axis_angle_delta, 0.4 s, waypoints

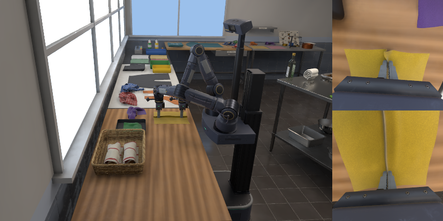R 322 -168 13, 0 0 -100, -4 -100 0, 2. L 504 -175 13, 0 0 -100, -4 -100 0, 5. Base. Camera 616 1813 905, -8 -92 -39, -100 8 2

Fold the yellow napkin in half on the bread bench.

right position: 0.0 0.0 1.5; rotation: -0.10 0.93 0.34 0.1; gripper: 0.5
left position: 0.0 0.0 1.3; rotation: 0.59 0.77 -0.24 0.2; gripper: 0.0
